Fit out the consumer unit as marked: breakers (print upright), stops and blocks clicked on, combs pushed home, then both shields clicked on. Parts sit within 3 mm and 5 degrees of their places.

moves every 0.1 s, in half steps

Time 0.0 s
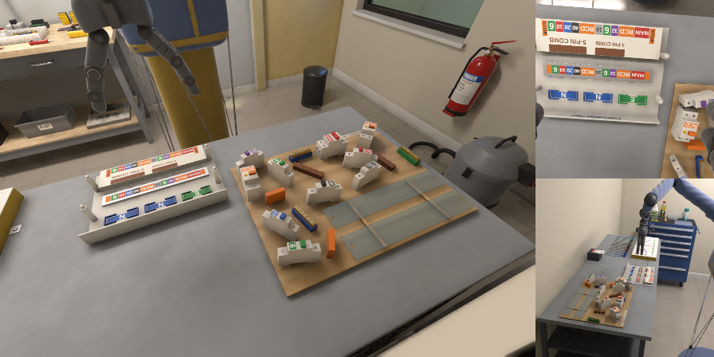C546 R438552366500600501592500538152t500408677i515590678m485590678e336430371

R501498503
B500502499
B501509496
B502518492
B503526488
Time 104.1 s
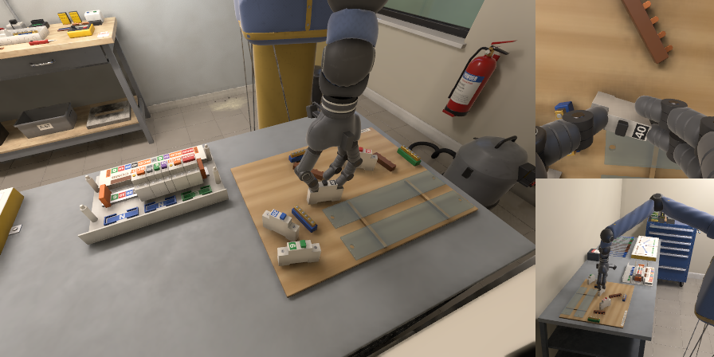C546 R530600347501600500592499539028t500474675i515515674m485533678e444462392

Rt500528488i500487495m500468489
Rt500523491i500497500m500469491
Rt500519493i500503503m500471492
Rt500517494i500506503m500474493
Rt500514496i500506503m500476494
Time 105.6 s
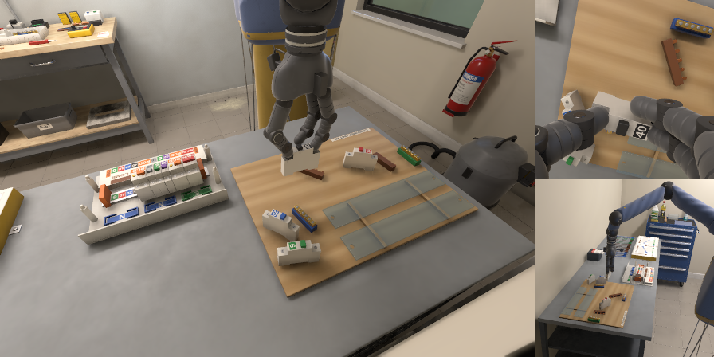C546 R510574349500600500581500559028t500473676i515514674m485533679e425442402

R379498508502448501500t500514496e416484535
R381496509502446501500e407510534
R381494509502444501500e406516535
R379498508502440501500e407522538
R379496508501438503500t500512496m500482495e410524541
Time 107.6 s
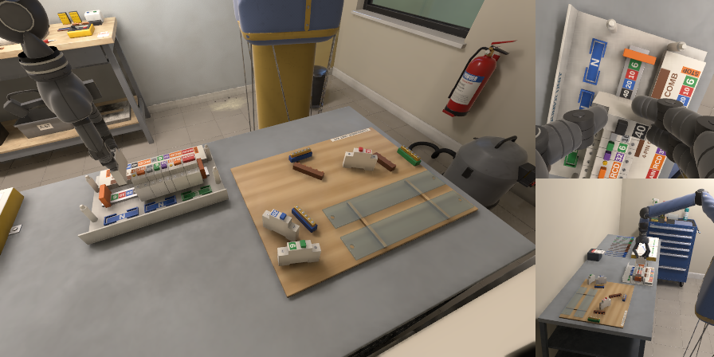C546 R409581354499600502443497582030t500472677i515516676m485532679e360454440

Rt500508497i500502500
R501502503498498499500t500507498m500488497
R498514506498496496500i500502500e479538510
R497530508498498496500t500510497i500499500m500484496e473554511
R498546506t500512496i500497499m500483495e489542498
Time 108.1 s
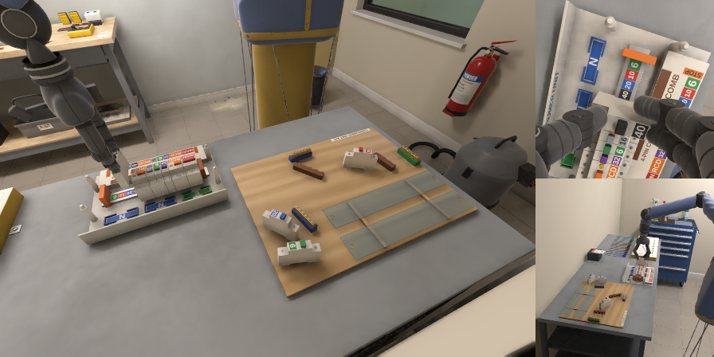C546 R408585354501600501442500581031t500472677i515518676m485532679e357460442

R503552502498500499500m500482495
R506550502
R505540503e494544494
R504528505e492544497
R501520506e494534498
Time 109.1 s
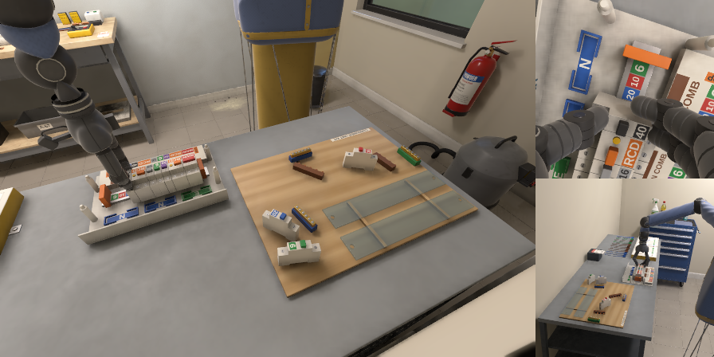C546 R409600354501600500442500581028t500473676i515515675m485534678e356470440

R501520503t500516495i500497499m500481496
Rt500518494i500496499m500480496
Rm500479496
Rt500517494m500479496
Rt500516495
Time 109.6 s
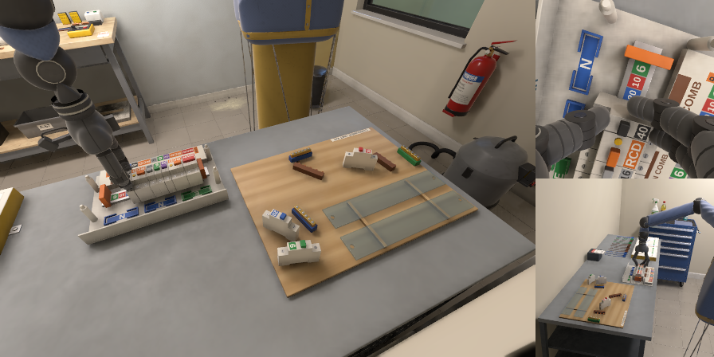C546 R409600354501600501442500581026t500475676i515511674m485534678e357470439

R498512506t500508498m500489499
R498500506t500499500i500501500m500499500
R498496506t500498500i500502500m500501500
R499496504t500498500i500504500m500503500
Rt500497500i500505501m500504500
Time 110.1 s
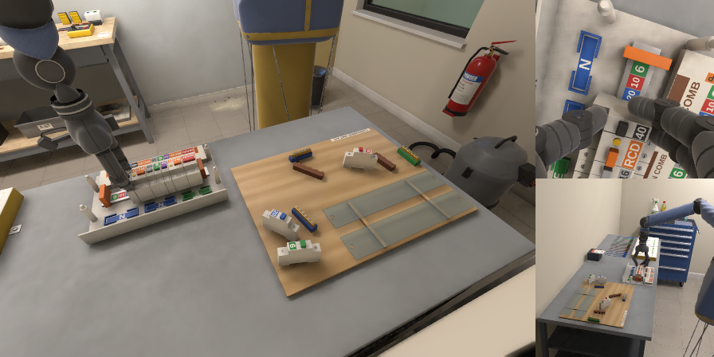C546 R409600354501600501442500581030t500471676i515513674m485535678e356470440

R502494504t500492500i500514502m500509500
Rt500487500i500522503m500514500
Ri500521503m500510500
R503486502t500494500i500515502m500502500
R503468502t500499500m500495500
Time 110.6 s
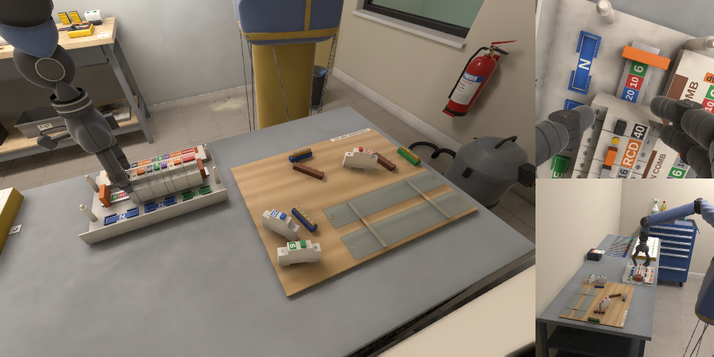C546 R408599355501600500442500581060t500459676i515536678m485547678e356470440

R513450499500498500500m500493500
R529434493500496500500i500502500m500494500
R559440484500492500500e533470469
R595464470499486502500e559474441
R618486461501480503500e576486423
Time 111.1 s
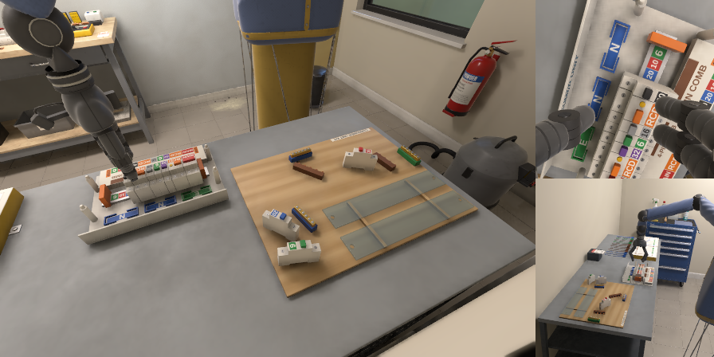C546 R421586350501600500437501577058t500459676i515539678m485540678e362463435

R625496459502478501500e583494421
R623498460500476500500e584496426
R622496462498474499500e585498432
R623494465498474499500e590496435
R622496462498474499500
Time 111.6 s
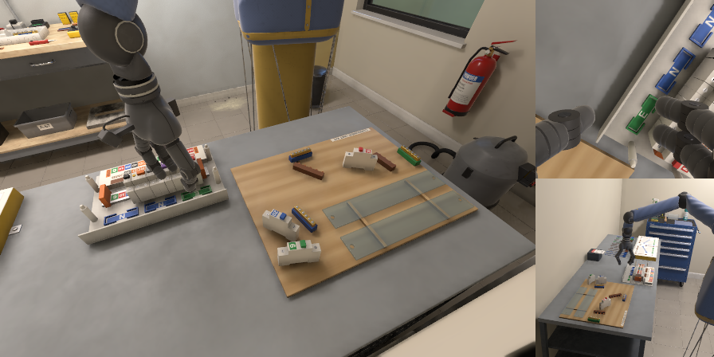C546 R453586339501600501421500561058t500459676i515539678m485540678e386460415

R625498461500474500500
R623498460499474502500
R623496460497476501500
R622496462498478499500
R613498465498482499500e605506460
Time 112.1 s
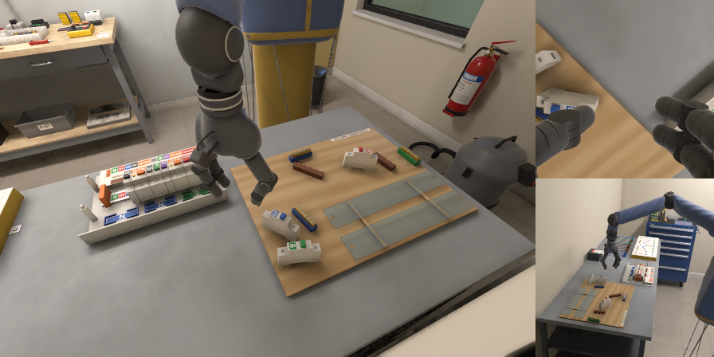C546 R487586328500600501409500541058t500459676i515539678m485540678e414460400

R597502471498486499500
R569510479498490499500
R542520487498494499500
R519518496
R507508500
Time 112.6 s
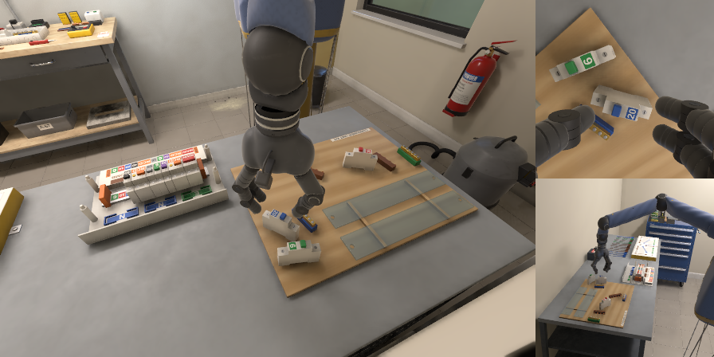C546 R503590322500600501406500533058t500459676i515539678m485540678e430463394

R503498502
R502496504
hold
hold
R503510502499498502500t500503500i500497500m500496500
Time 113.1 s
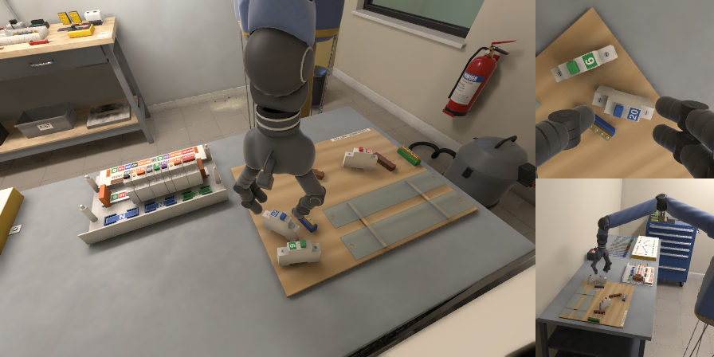C546 R503590322501600500406501533058t500459676i515539678m485540678e430463394

R503524502t500506499i500495499m500495499
R503532502t500502500i500497500m500497500
R502532501t500508499i500494499m500494499
R503528502t500499501i500500501m500500501
R503518502
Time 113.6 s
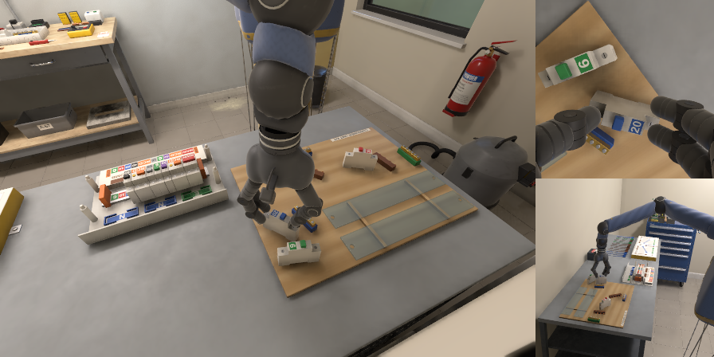C546 R503598322500600500405500532045t500466676i515534677m485534677e431468393

R501508503
Rm500501500
R501498503i500501500
hold
Rt500504500i500495500m500495500
Rt500511500i500489500m500489500
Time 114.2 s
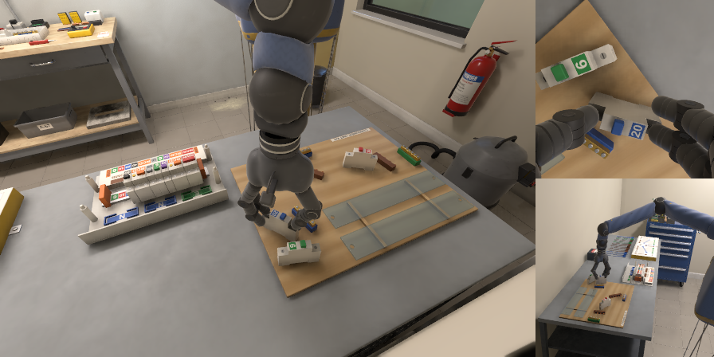C546 R503600322500600500405500532047t500464677i515534678m485534678e431469393

Rt500508498i500493498m500493498
Rt500520494i500485496m500485496
Rt500530488i500479492m500477492
Rt500531487i500479493m500473491
Rt500530487i500483494m500468489
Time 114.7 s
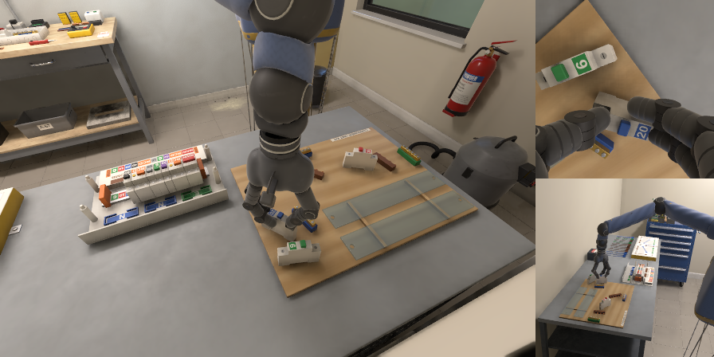C546 R503600322500600500405500532024t500475675i515509671m485534678e432469393

Rt500527488m500464488
Rt500524490i500498500m500467490
Rt500521492i500503502m500470491
Rt500518493i500505503m500472492
R503496502t500515495i500506503m500474493
R502480504t500514496i500506503m500475494
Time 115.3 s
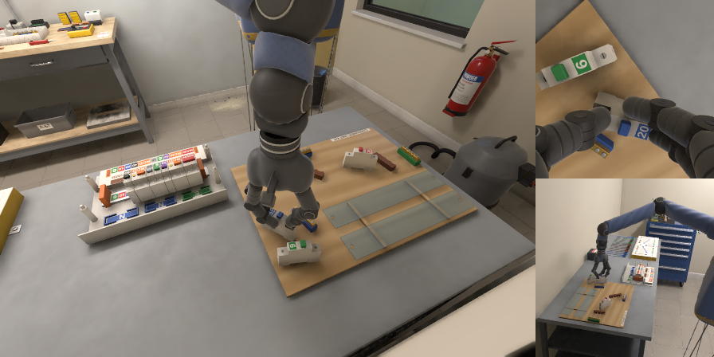C546 R503600322500600500405500532023t500475675i515508672m485534678e432469393

R501460503
R502436501t500514496m500474493
R501418503t500513495i500502500m500478494
R486404510500502500500t500511496i500503501m500480495
R463404516502506501500t500510497i500504501m500481495e465446523
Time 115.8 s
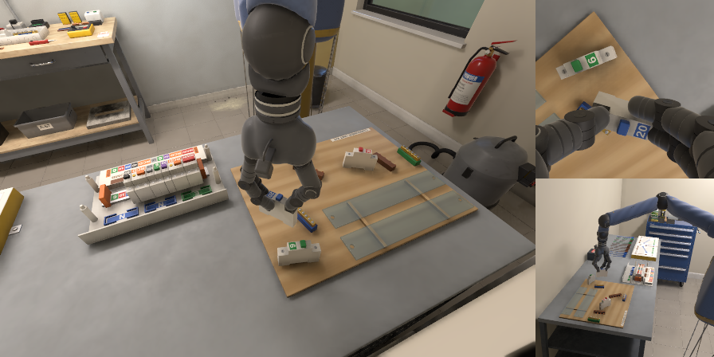C546 R502583323500600499406500533027t500474676i515513674m485534679e428459396

R429434522502510501500m500480495e440462527
R402470530502514501500t500510497m500479494e418484532
R387494535503518499500e406502535
R387498535503520499500
R389496536502522501500
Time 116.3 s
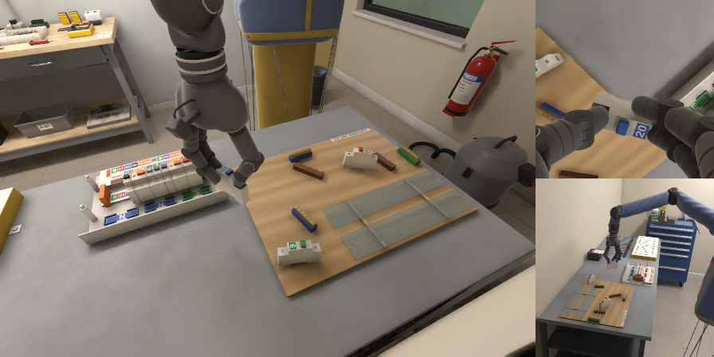C546 R476575330500600500411500546029t500473676i515516675m485533679e405453406

R390494537501524503500
R390496537501524503500t500512496m500479494
R389498536502524501500e419508549
R389498536502524501500e421506553
R389496536502524501500e425510553
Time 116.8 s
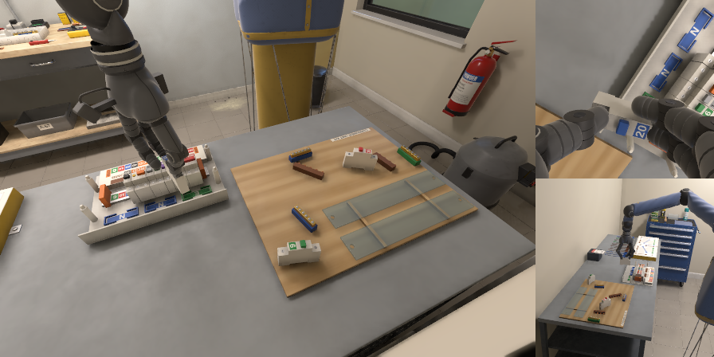C546 R446574339500600500424500565029t500473676i515516675m485533679e381454420

R389496536502524501500e430514554
R387496535502522501500e433512556
R389496536501520503500
R393498537501518503500
R411508532502514501500
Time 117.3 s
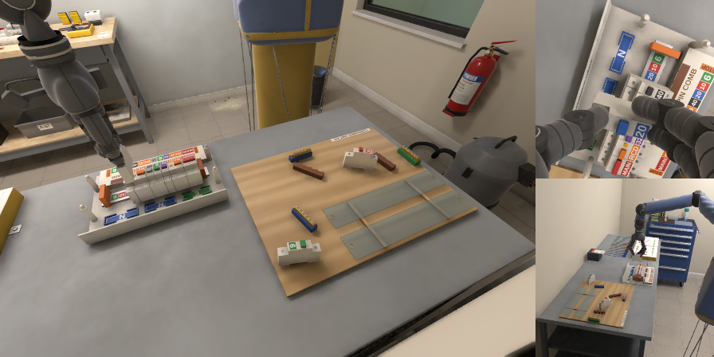C546 R415574349499600501438499578029t500473676i515516675m485533679e361457437

R431520523502510501500
R461526512501506503500
R484526506
R498516503499502502500
hold
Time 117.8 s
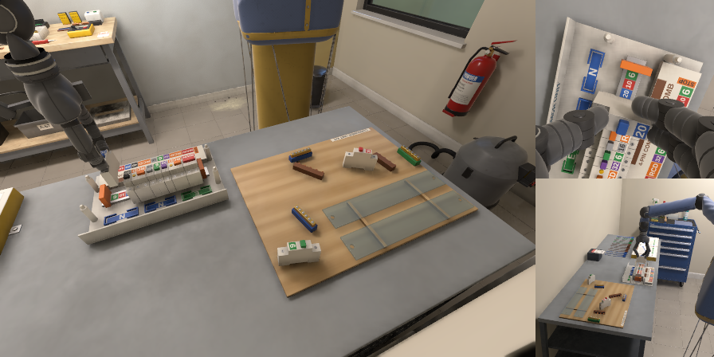C546 R404581352499600502442498582029t500473676i515516675m485533679e356462442

hold
hold
hold
hold
hold
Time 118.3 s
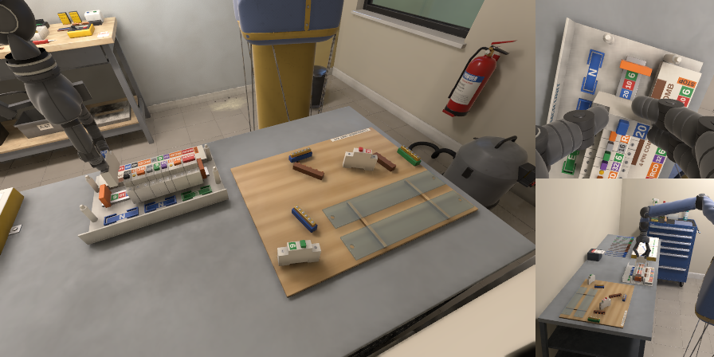C546 R404581352499600501443498582029t500473676i515516675m485533679e356462442

hold
R503494502
hold
hold
hold
R502510504501498498500e503502495
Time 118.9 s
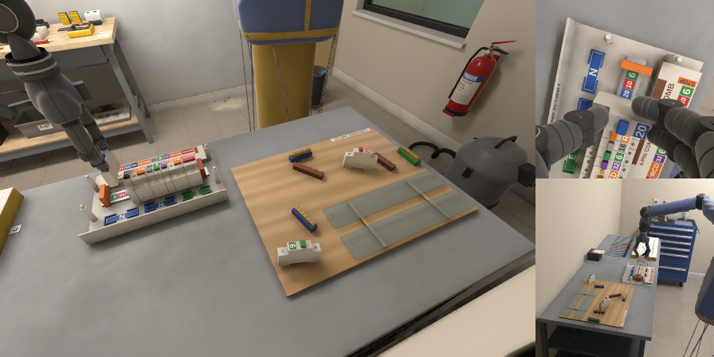C546 R405581352499600501443498582029t500473676i515516675m485533679e356462442

R501524506501496498500
R499538504
R501548503
R502552504
R503546502i500499500m500478494
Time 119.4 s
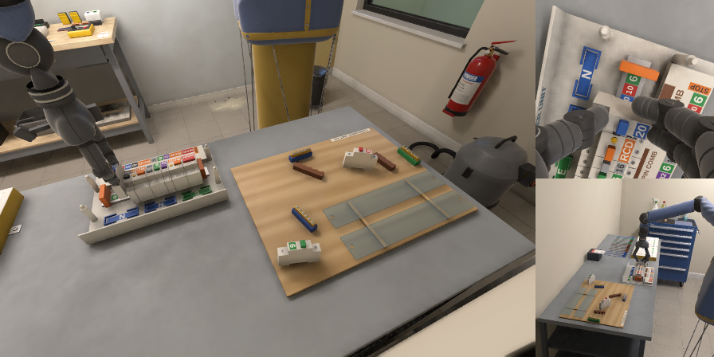C546 R404594352499600502441498581029t500473676i515516675m485533679e357466440

R503536502
R505522503
R504516505
R502512504
R502510501t500511497i500501500
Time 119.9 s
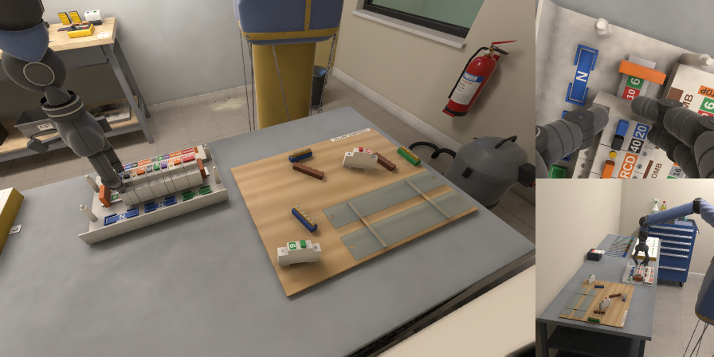C546 R405600353499600502441498581028t500473676i515515675m485533679e357470439

R502512501m500481495
R502516501
R501520503
R501520503t500515495i500499500
Rt500516494i500497499m500478495
Rt500517494i500496499m500477495
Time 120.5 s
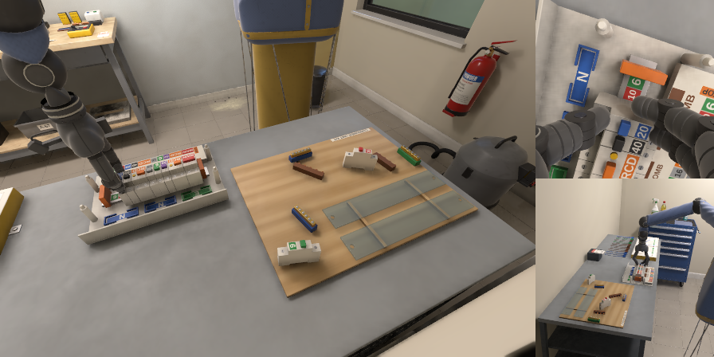C546 R405600352500600502441498581028t500475675i515515675m485535678e357470438

Rt500518493i500496498m500475494
R499516504t500514495i500498499m500481496
R499506504t500504499i500501500m500493499
R499496504t500499500i500503501m500501500e498496503
R499494504t500497500i500505501m500502500
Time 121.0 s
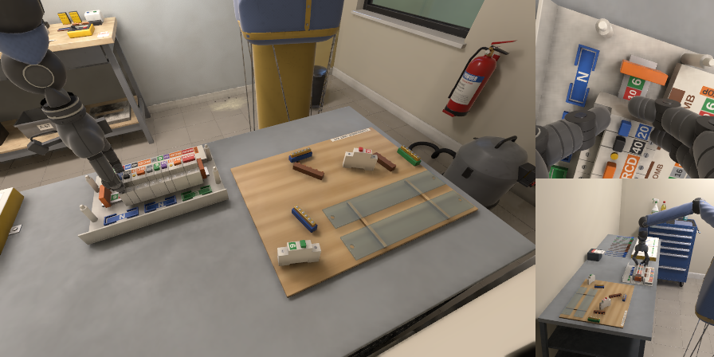C546 R405600352499600503441498581027t500474675i515513674m485536678e358470438

Rt500496500i500506501m500503500
Rt500496500i500506501m500504500
Rt500487501i500519503m500510500
Ri500519503m500506500
R503494502t500491501i500517503m500502500
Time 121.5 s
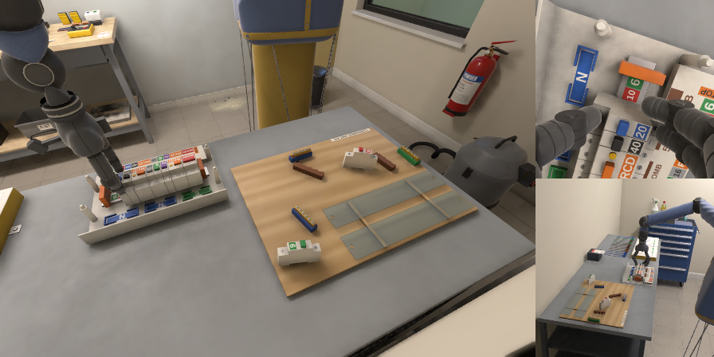C546 R405600353499600502441498581051t500463676i515529677m485544678e357469438

R503480502m500496500
R505460503i500505501m500495500
R517440507500498500500
R538434509
R574450512500496500500e523476480
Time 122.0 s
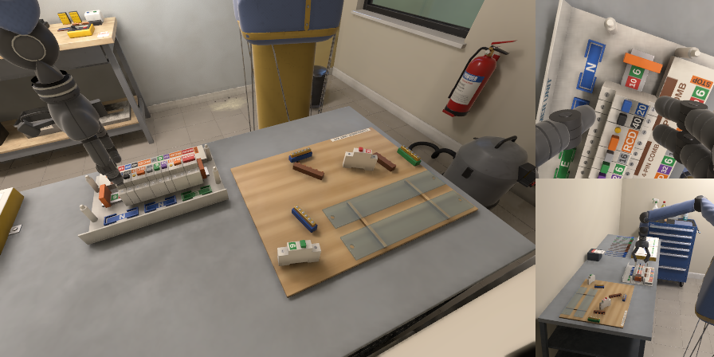C546 R408589353500600501440499580057t500460676i515539678m485540678e357465440

R604474517500492500500e536482464
R622490520500490500500e542494456
R622496520500490500500e547498452
R622498522500490500500e550496451
R620498523501490498500e552498451
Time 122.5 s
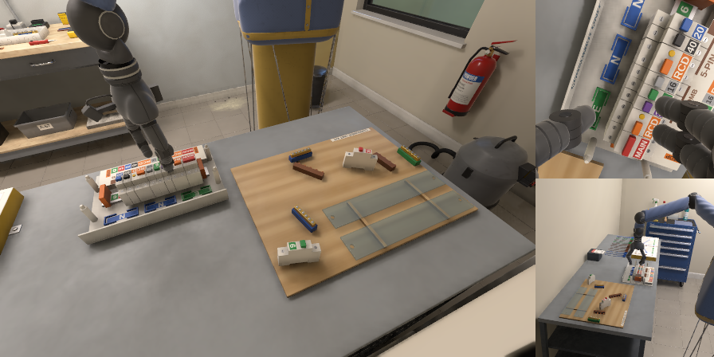C546 R439586358499600501434498575057t500460676i515539678m485539678e368461429

R622498522501488498500e559498448
R621498521500488500500e565498447
R622496520500488500500e566500448
R624496521499486497500e570500450
R621498521499486497500
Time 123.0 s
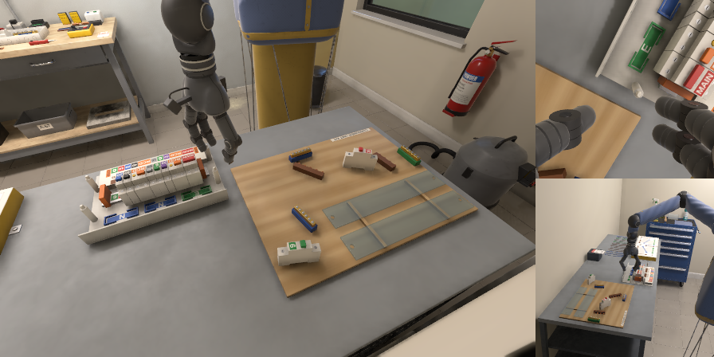C546 R471586363499600501426498567057t500460676i515539678m485539678e387459415

R621498521499486497500
R622496522498486499500
R621496521500488500500e589500454
R624498521501488498500e594500457
R624498521499488497500e593502462
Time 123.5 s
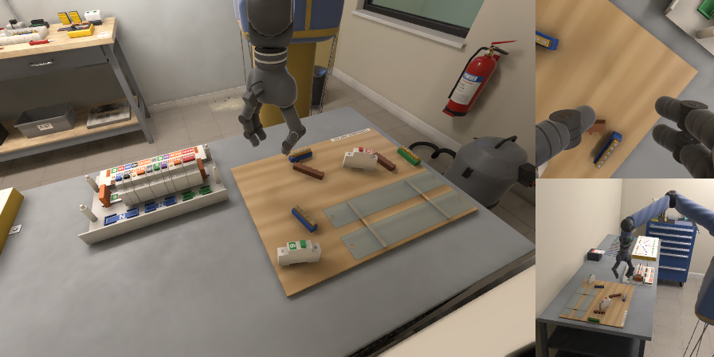C546 R504586368499600501418499558057t500460676i515539678m485539678e411458402

R620498523498488499500
R619496520498488499500
R621498521498488499500
R621498521500488500500e603506476
R622498522500490500500e607502481
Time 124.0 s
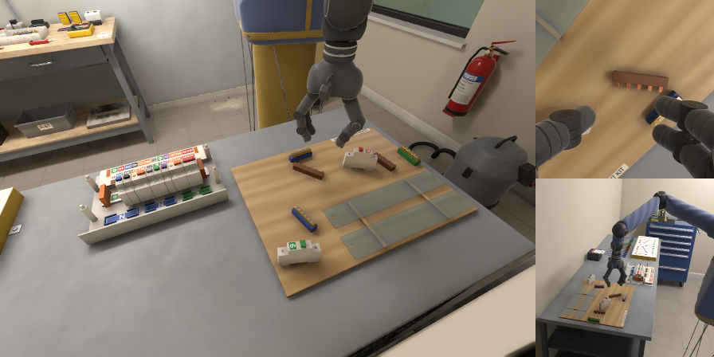C546 R536586373499600500412499548057t500460676i515539678m485539678e439459393

R619498520498492499500
R603502519498494499500
R581508516499494497500
R554516510
R528520505
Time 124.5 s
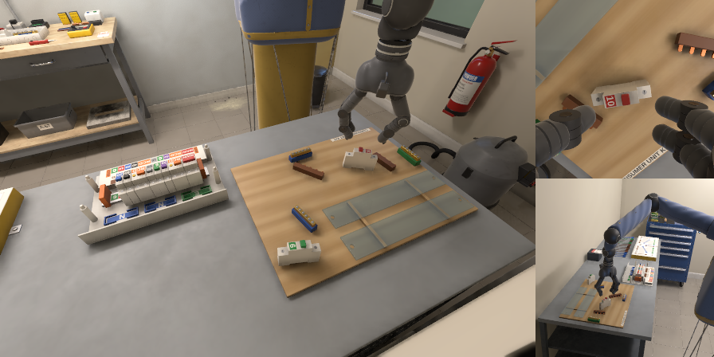C546 R561588376500600500410500543057t500460676i515539678m485539678e461462391

R511514505
R505504503
hold
hold
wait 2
R501498503
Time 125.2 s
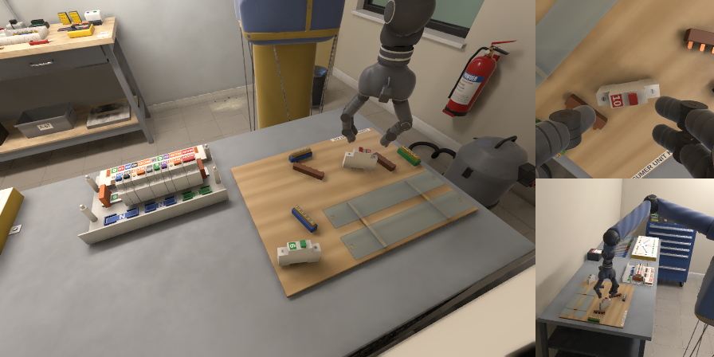C546 R562590377501600500410500543057t500460676i515539678m485539678e462463390

hold
R501498503
hold
hold
R501512503t500502500i500497500m500497500
R498524503t500505499i500495499m500495499
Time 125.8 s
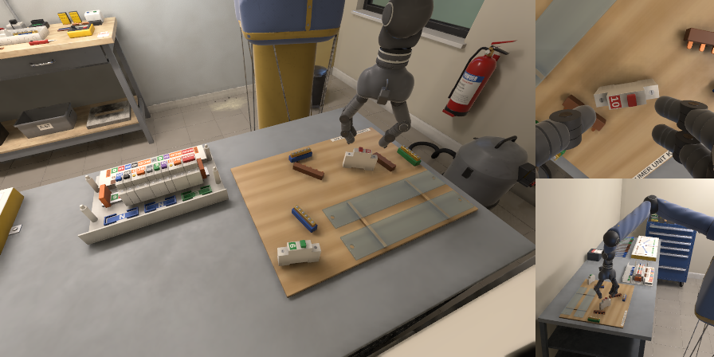C546 R562592377500600500410500543055t500461676i515538678m485538678e462464390

R498532503t500502500i500498500m500497500
R499532502499500502500t500507499i500494499m500495499
R501528503t500499500i500501500m500500501
R502520501i500501500m500501500
R502510501t500497501
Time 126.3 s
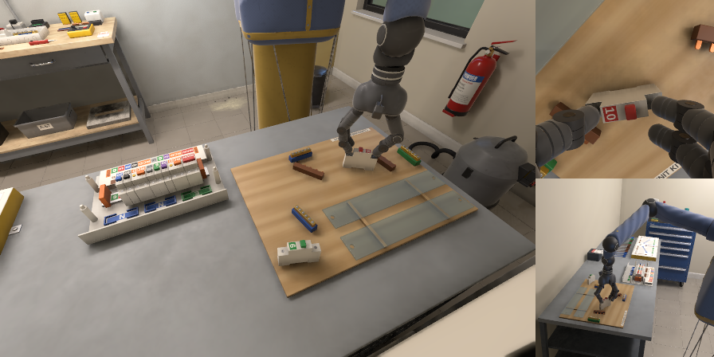C546 R561600377500600500410500543050t500463676i515535678m485536678e463469389

Rm500501500
hold
hold
Rt500508500i500492500m500492500
Rt500506499i500496500m500495499
Rt500519495i500486497m500485497
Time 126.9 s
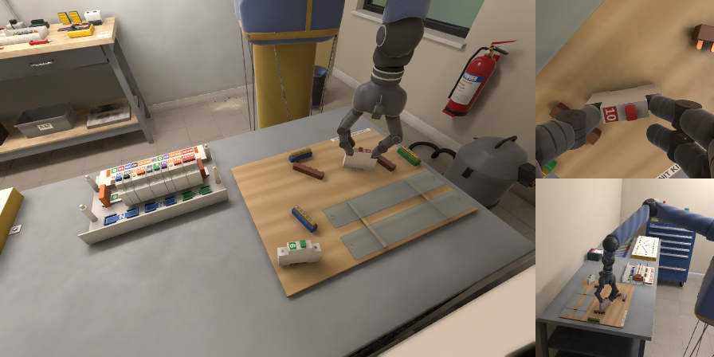C546 R562600377500600500410500543043t500467677i515532678m485532678e463469389

Rt500531488i500477493m500476493
Rt500533486i500473491m500475492
Rt500531487i500470490m500481493
Rt500528488i500466489m500490497
Rt500526490m500497500
